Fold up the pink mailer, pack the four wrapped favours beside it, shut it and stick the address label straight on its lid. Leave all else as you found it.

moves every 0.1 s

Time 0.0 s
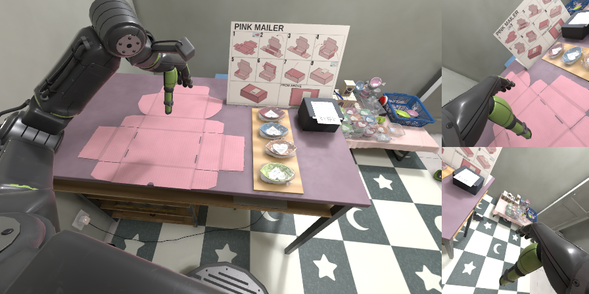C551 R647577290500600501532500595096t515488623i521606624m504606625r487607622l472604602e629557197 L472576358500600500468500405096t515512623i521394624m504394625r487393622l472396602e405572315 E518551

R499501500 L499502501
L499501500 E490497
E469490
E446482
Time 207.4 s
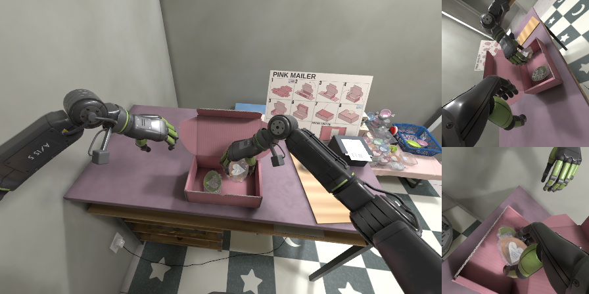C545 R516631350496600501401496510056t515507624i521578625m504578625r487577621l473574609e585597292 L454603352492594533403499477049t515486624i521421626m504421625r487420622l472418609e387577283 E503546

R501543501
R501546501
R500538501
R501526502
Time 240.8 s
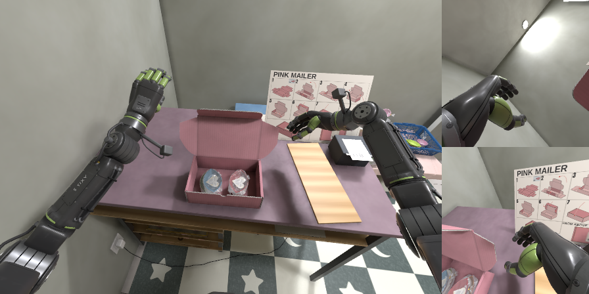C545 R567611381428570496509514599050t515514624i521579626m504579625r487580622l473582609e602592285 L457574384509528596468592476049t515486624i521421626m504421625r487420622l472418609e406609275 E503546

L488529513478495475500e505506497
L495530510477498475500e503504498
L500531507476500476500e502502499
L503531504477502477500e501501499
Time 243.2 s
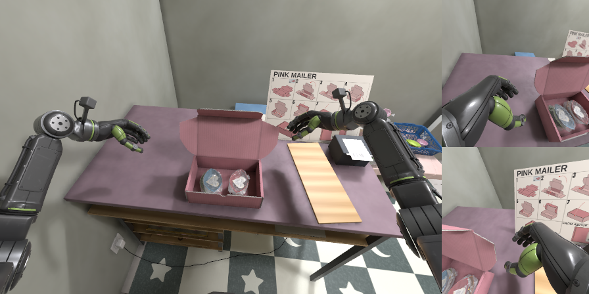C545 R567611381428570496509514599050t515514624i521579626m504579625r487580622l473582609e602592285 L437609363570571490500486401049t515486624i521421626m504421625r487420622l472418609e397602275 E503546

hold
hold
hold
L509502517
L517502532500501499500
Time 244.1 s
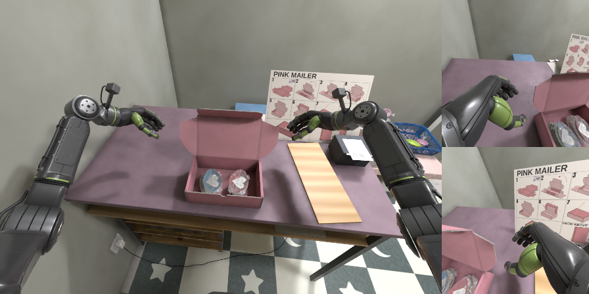C546 R567611380428570496509514599050t515514624i521579626m504579625r487580622l473582609e602592285 L446609379570570489499486401049t515486624i521421626m504421625r487420622l472418609e409597291 E503546

L512501521
L505501508
hold
hold
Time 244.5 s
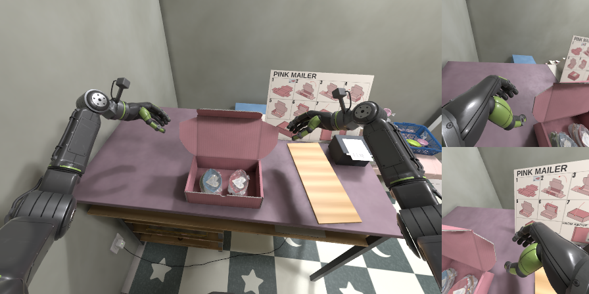C546 R567611380428570496509514599050t515514624i521579626m504579625r487580622l473582609e602592285 L450609386570571490499486401049t515486624i521421626m504421625r487420622l472418609e413595295 E503546

hold
L501502502
L500502502
hold
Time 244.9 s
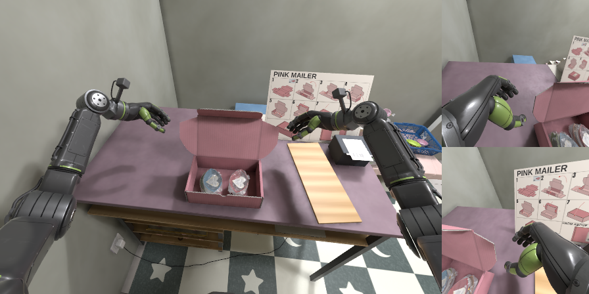C546 R567611380428570496509514599050t515514624i521579626m504579625r487580622l473582609e602592285 L450609387570571490499486401049t515486624i521421626m504421625r487420622l472418609e413595296 E503546

hold
L501502501
hold
R499502502t500506500i500494500m500494500r500494500l500494500 L503502501t500494500i500506500m500506500r500506500l500506500
R490502503t500511500m500489500r500489500e500499500 L513502502t500496500i500502500m500501500
R479502503i500494500m500495500r500495500l500494500 L524504503499499500500t501482497i500509498m500504499r500506500l500506500
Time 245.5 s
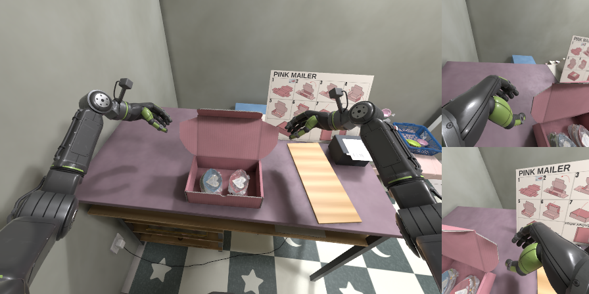C546 R564611381428570496509514599036t515521624i521574626m504572625r487572622l473576609e602592285 L453609387570571490500486401042t515481624i521425626m504424625r487425622l472423609e414596296 E503546

R475502504t500504500i500494500m500495500r500495500l500494500 L529505504t500496500i500506500m500505500r500505500l500505500
R474502504500499500500t500499500i500497500m500499500 L529505503t500497500m500504500r500505500l500505500
R473501504t501509498i500493498m500495499 L529504503500500501500t499501501i500502501m500504501
R475501503t500502500i500499500m500498500 L527504503500499501500t500498500i500502500m500501500
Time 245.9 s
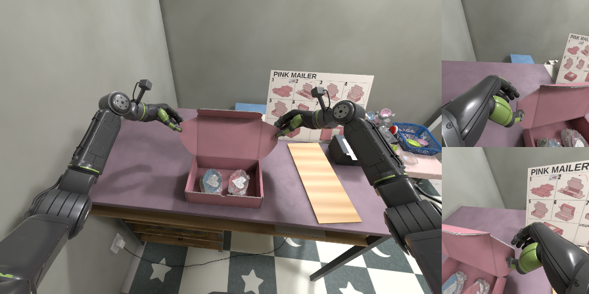C546 R552611382429570496508514599025t516527624i521567625m504568625r487569622l473571609e598593287 L465611388570571490501486401030t515475624i521431626m504429625r487431622l472429609e419597297 E503546

R485502502t500509498i500494499m500497499 L517502503t502481495i500511497m500505499
Rt499497501i500502501m500501501 Lt500500501i500501500m500503500
Rm500501500 Lt499504501
L501502501
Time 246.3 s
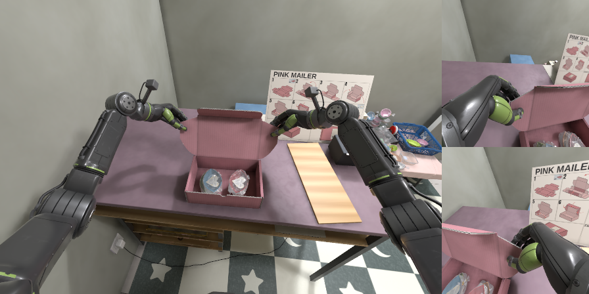C546 R549611382429570496508514599027t515527624i521568626m504568625r487569622l473571609e596594288 L468611388570571491501486401024t515472624i521433625m504432625r487431622l473429609e421598298 E503546

Ri500501500 L501502501t500504500i500498500
hold
hold
R502502501
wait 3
R500503501t500506500i500494500m500495500r500494500l500495500 L502503501t500496500i500505500m500505500r500505500l500505500
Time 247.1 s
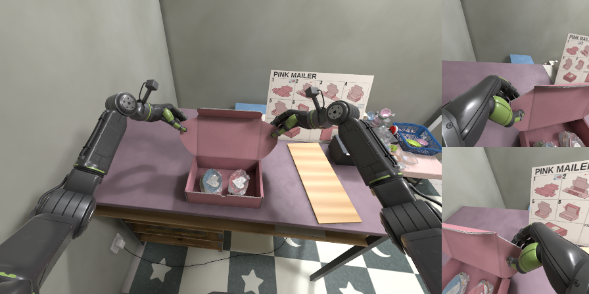C546 R549611382429570496508514599028t515526625i521568626m504568625r487569622l473571609e596594287 L468611388570571491501486401027t515475624i521432625m504432625r487431622l472429609e421598298 E503546

R498504501 L504504501
Rt500506500i500494500m500495500r500494500l500495500 Lt500496500i500505500m500505500r500505500l500505500
Rt500505500i500494500m500495500r500494500l500496500 Lt500496500i500505500m500505500r500505500l500505500
Rt500505500i500494500m500495500r500494500l500496500 Li500505500m500505500r500505500l500505500
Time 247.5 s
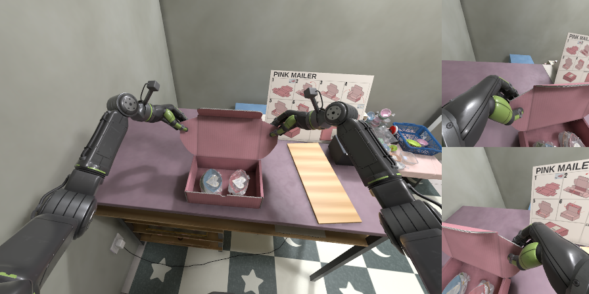C546 R548612382429570496508514599013t515533625i521560626m504561625r487561622l473564609e596594287 L468612388570571491501486401015t515469624i521439625m504439625r487438622l472436609e421598298 E503546

Rt500505500i500494500m500495500r500494500l500496500 Lt500497500i500505500m500505500r500505500l500505500
Rt500505500i500493500m500495500r500494500l500496500 Lt500496500i500505500m500505500r500505500l500505500
Rt500506500i500493500m500495500r500494500l500496500 Lt500496500i500505500m500505500r500505500l500505500
Rt500501499i500498499m500495500r500495499l500496500 L501502501t500496500i500505500m500506500r500505500l500505500
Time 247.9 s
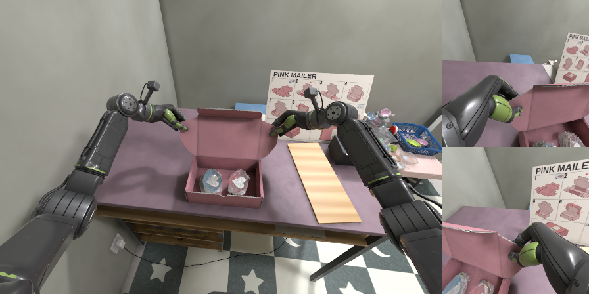C546 R548612382429570496508514599004t515537625i521555627m504556625r487554622l473560609e596594287 L468612388570571491501486401006t515466624i521444626m504444626r487444622l472442609e421598298 E503546

Rm500495500l500496500 Lt500496500i500505500m500505500r500505500l500505500
Rt501508498i499494498m500500499r500495500l500490500 Lt500499499i500502499m500500499r500506500l500507500
Rt501512497i499492498m500501499 Lt500495498i500504498m500500499
Rt501513497i499491498m500501499 Lt500492497i499505497m500500499
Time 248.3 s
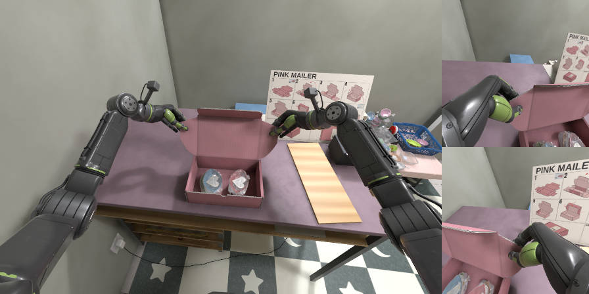C546 R548612382429570496508514599001t515538625i521555627m504553624r487548622l473550609e596594287 L468612388570571491501486401002t516464624i521446626m504448625r487451622l472449609e421598298 E503546

hold
Ri500490497 Lr500501500
Ri500491497 Lm500501500
R501503502501500500500
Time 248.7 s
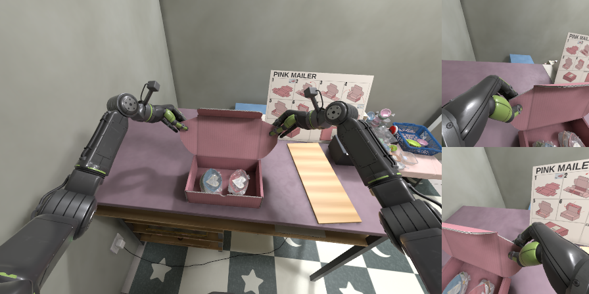C545 R548611382429570495508515599001t515537625i522554627m504553624r487547622l473549609e596594288 L468612388570571491501486401000t515463623i521446625m504448624r487452622l472450609e421598298 E503546

hold
hold
R500500489502508499500 L500499491501494501500
R497497476503517498500 L500497480503489501500
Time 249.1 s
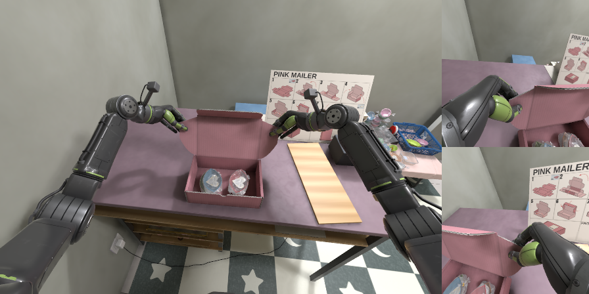C546 R548611378429571503516512598000t516539625i522554627m504553624r487548622l473549609e598595284 L468611385570572496507487401000t515462623i521446625m504449625r487452622l472450609e420600295 E503546

R495496468504520498500t500511496r501498499 L500496473504487501500
R493497468504520498500 L501497472504486501500
R492496472504520498500i498491497r501495498 L503498475504485501500t500495499i500506498m500501499r501502499
R491496476503520499500 L505498478503485501500
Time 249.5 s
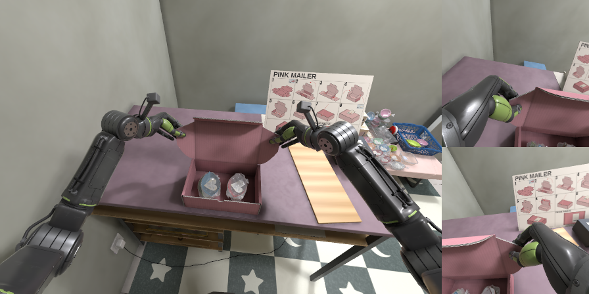C545 R546608367437573527545506589000t514539625i521553626m504553624r487550623l473549609e604602273 L468609375567573516528494404000t515462623i521446625m504448625r487452622l472450609e415609284 E503546

R490498481503520500500 L508500481502483501500
R487500484503521500500 L512502483502481500500
R484502485503521500500 L515504482502480500500
R481504484504520500500e469518503 L517506481503480500500
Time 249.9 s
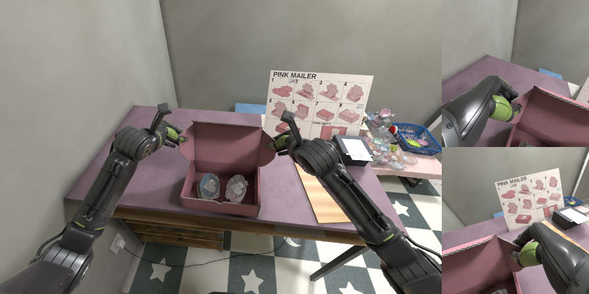C545 R542608360450572548570501571000t514540624i520555627m504553624r487547622l473549609e597610270 L471608368559572537555499416000t516461623i521445626m504449624r488453621l472450609e420616278 E503546

R478506485504520500500t502509498i500491497r501497498 L520508482503480499500
R476508487504519500500 L521510484503481499500
R477511489505516501500t500508498r501500500 L519513485504484499500t498496499i500508498
R480515488506511501500 L517517484505488499500
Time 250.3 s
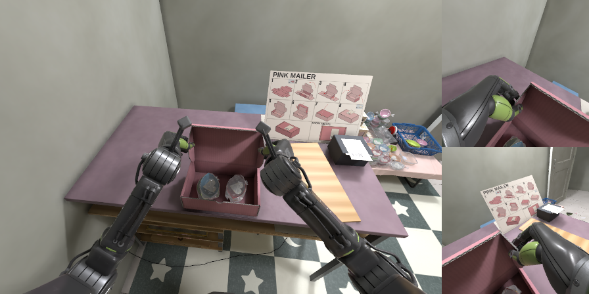C545 R535608355466567566587496549001t517541625i521560628m504554624r488546621l473549609e583617271 L476609362547567558575504434003t518462624i522440627m504447625r488453621l473450609e432623272 E503546

R485522483508505500500t499509497e491513483 L512523481507495499500e499513466
R489529479509499499500 L506528479509500499500e483511456
R493532479510495499500 L503531479510504499500
R495532480510493499500 L501531481511506500500
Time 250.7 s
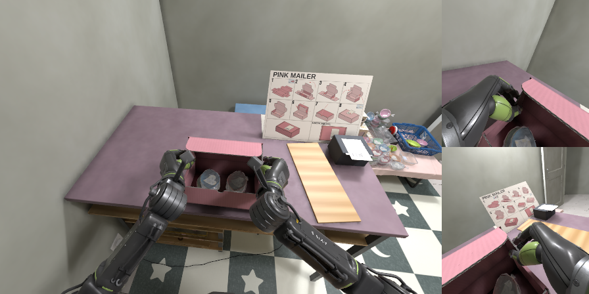C545 R533617347469556577588486546003t516542624i522563629m504556625r488547622l473549609e585622260 L476618352547556568576513437005t515464624i523438628m504448625r488453621l473450609e429628256 E503546

R497533482510491499500 L500532483511508501500
R500534485509491498500 L499532486510508501500
R500525492505493499500 L501524493505506501500
R499514499
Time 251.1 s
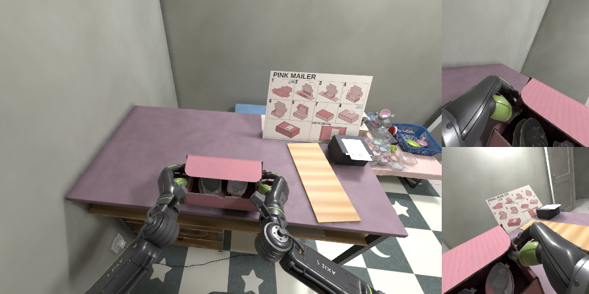C545 R534625342465547581584477550007t517539625i522565629m504557626r488546621l473549609e592622249 L475626347552548571571522433005t515464624i523439628m504448624r488453621l472450609e422628241 E503546

L504506503499502500500t501494498i498513496m501500500
Le491497499
hold
R498506501 L504505503
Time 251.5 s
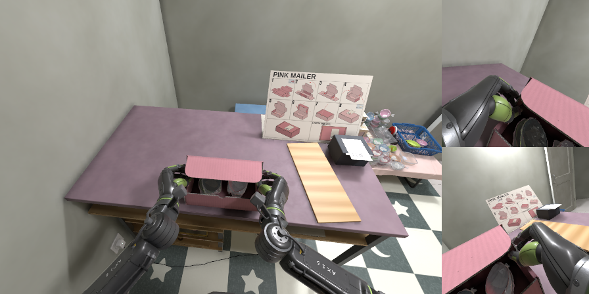C545 R534625342465546581584477549007t517539625i522565629m504557626r488546621l473549609e592622249 L475626347552548571571522433006t515465624i522440627m505448625r488453621l472450609e421627241 E503546

Rt500508497i499485496m500497499
R498505502t500503499i500495499m500499500
R499503503t500499500i500501500m500501500r500501500l500501500
R500501504t500497500i499503500m500503500r500504500l500504500
R501499505t500495500i499504499m500505499r500506500l500505500
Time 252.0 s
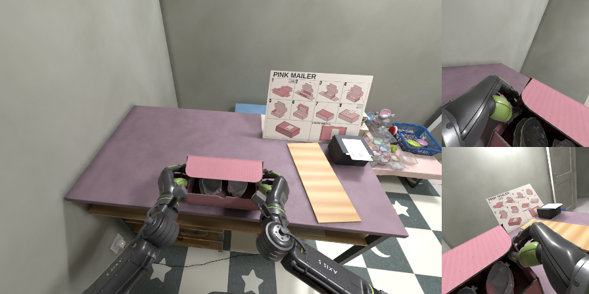C545 R534625342464548580583478551013t517537625i522569629m504559626r488548621l473551609e593622249 L475627347552548571571522433005t515465624i522440627m505447625r488453621l472450609e421627241 E503546

R502498505t499484499i499512497m500517499r500520501l499522501e503497506 Lt502493499m499501500
R503497505t498485500i499510495r500522501e503497506
R503498504i499506496m500509500r500517500l500512500
R502500501t499496500i500497499m501500500l501507499 Lt500495498i499512495
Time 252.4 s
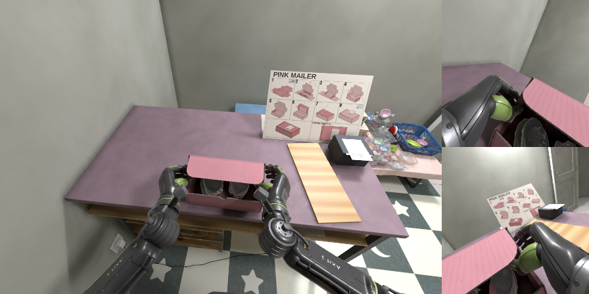C545 R534623343462548579582478552040t516522625i521578624m504574625r488571622l472570610e594620250 L476627347552548570571522433003t517464624i521442627m504448625r488453621l472450609e421627241 E503546

R500502491i500494501m500498500
R501505481r499501500
R509505478
R518503480
